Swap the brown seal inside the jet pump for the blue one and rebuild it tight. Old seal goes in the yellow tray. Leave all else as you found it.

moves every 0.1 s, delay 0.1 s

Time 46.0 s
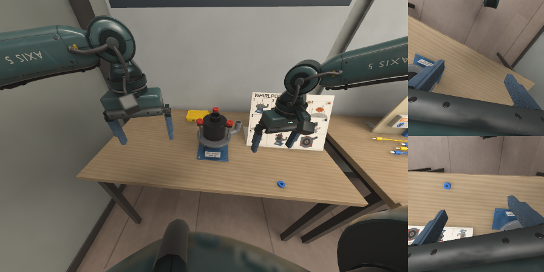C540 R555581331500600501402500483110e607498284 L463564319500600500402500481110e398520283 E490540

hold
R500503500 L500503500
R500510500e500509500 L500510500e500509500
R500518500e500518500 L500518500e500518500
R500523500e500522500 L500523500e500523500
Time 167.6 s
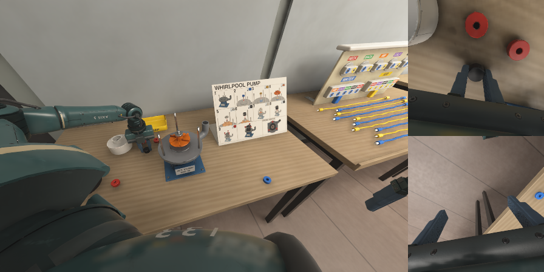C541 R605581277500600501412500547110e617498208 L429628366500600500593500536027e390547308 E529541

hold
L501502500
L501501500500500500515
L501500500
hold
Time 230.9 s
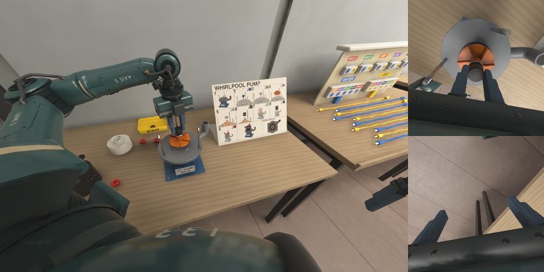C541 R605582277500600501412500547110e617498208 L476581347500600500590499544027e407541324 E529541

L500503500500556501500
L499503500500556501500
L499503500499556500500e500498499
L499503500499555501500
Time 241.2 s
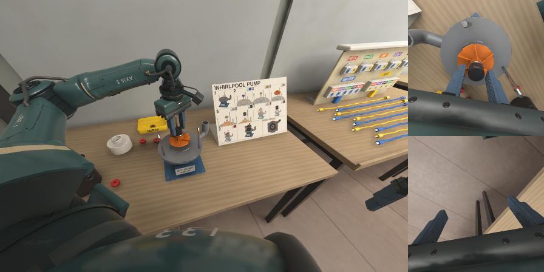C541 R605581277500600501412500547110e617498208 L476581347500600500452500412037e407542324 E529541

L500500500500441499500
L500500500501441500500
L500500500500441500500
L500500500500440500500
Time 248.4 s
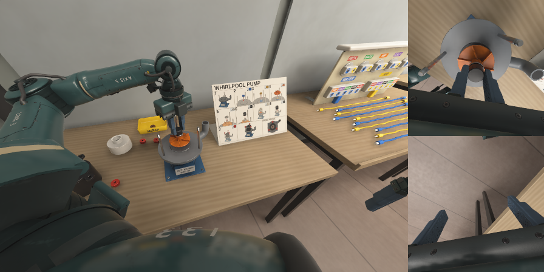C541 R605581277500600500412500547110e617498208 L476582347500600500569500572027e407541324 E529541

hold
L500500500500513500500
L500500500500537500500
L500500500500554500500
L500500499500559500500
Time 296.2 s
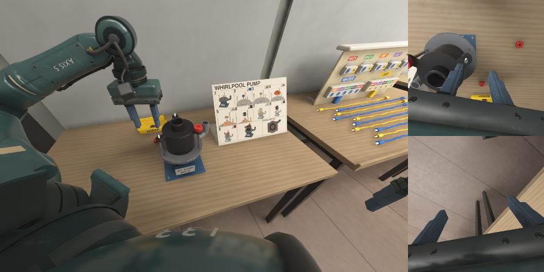C541 R605581277500600500412500547110e617498208 L455567332500600500401500487047e392538310 E529541

Re500500499 L446534487500462500500e470528439
L449538487499461501500e476521437
L453541488500462500500e483506435
L455546489500462501500
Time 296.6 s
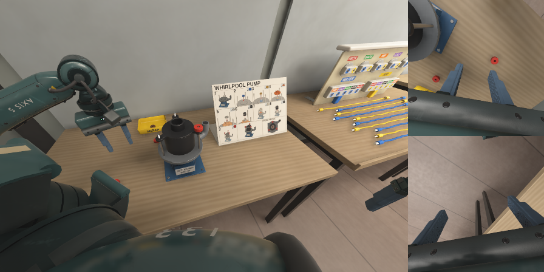C541 R605581277500600501412500547110e617498208 L429586325501600500430500429047e377549275 E529541

L459550490500462501500
L468553492500463501500
L476554494500462500500e500502476
L485548496501461500500e501506488
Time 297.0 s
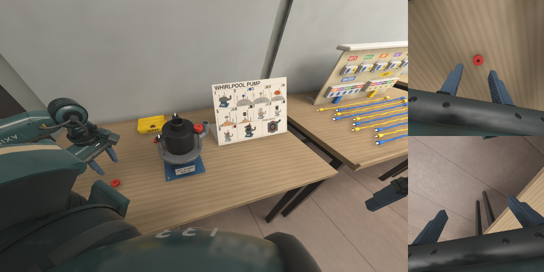C541 R605581277500600501412500547110e617498208 L415609321500600499481499402047e376548258 E529541

L493537498501465501500e500504497
L498520499500479501500
L500506500500492500500
hold
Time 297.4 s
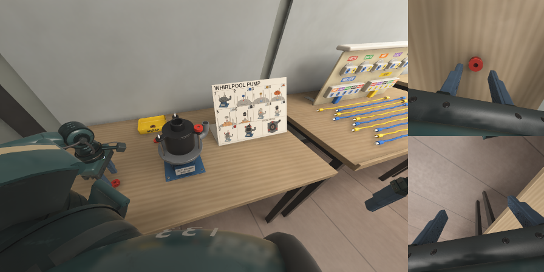C541 R605581277500600501412500547110e617498208 L413619321500600500515500401047e376550257 E529541

hold
L500510501
L501520501
L501522500
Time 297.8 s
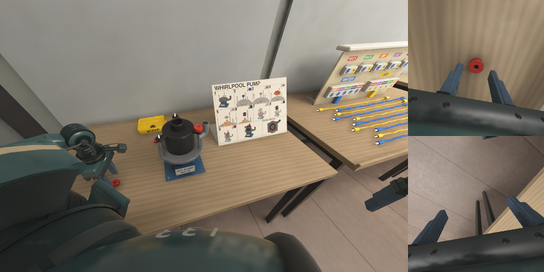C541 R605582277500600500412500547110e617498208 L413624321500600500516500401047e376549259 E529541

L500517500500500500469e500504504
L500509500e500503502
L500503500
hold
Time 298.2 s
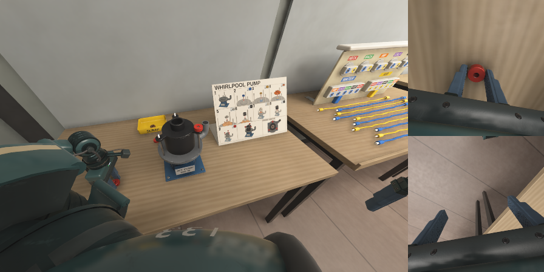C541 R605581277500600500412500547110e617498208 L413628321500600500516500401029e376550261 E529541

hold
hold
L500498500500498500500
L502487500500488500500
L504474501501476500500
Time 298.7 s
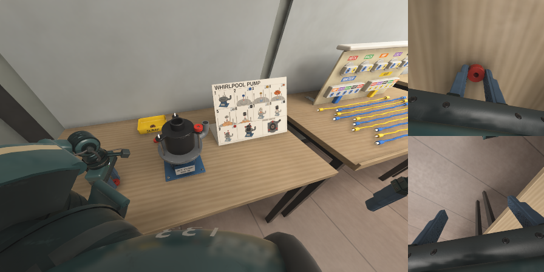C541 R605581277500600500412500547110e617498208 L414626321500600500523500403028e376550260 E529541

L509465503501466500500e501506497
L514460504500459500500e501509504
L519460504500457500500e501505513
L523460505500456500500e501502521
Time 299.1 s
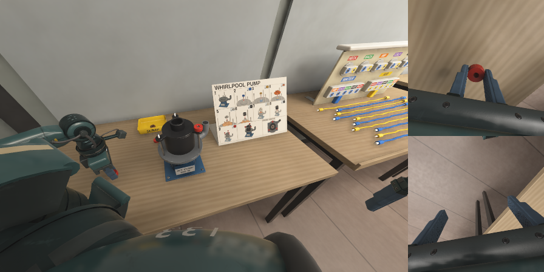C541 R605581277500600501412500547110e617498208 L419609322500600500573500431028e376552261 E529541

L526462506500456500500e501499528
L528463506500456500500e503498534
L529465506500456500500e504496536
L530466507500456499500e507492539
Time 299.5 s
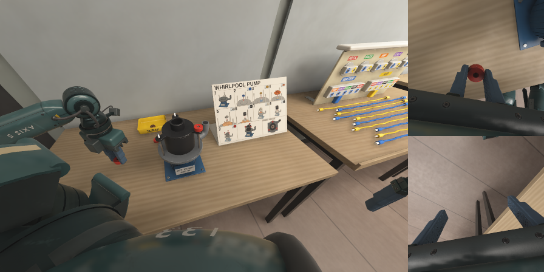C541 R605581277500600500412500547110e617498208 L429595324500600500598500482028e376552270 E529541

L532468508500455499500e510489542
L532469507500456500500e514487544
L533469507500456500500
L534471508500456499500
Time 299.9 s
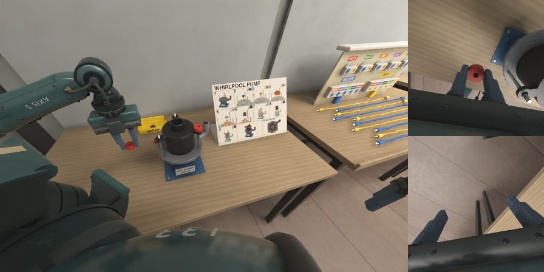C541 R605582277500600500412500547110e617498208 L445579328500600500584500554028e382546293 E529541

L536472508500455499500
L535475508500456500500
L533483507500456500500
L527491506500459500500
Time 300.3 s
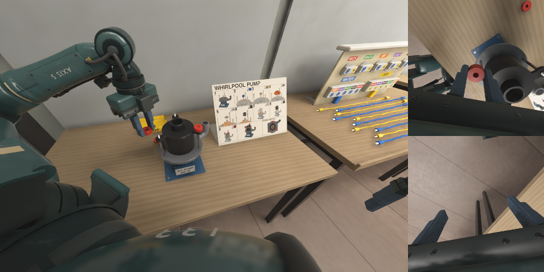C541 R605582277500600500412500547110e617498208 L460568332500600500533500594028e393538310 E529541

L515497503500474500500
hold
L500500500
hold
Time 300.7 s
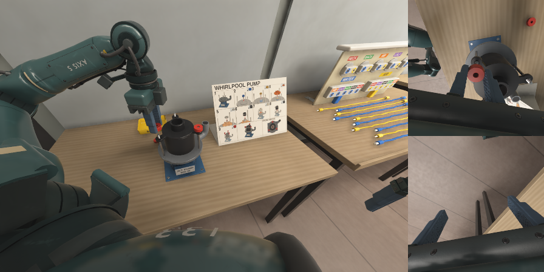C541 R605581277500600500412500547110e617498208 L464568333500600500511500599028e396537314 E529541

L500501500
L499506500
L498511501
L499512501
L500511500
